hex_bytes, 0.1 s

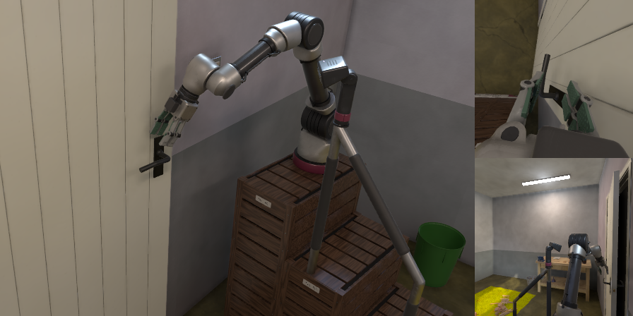R -165 767 1541, -46 89 -6, -61 -27 74, 48. Camera 1882, 4 47 88, 100 -9 0

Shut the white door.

7FF8758268048227D7932
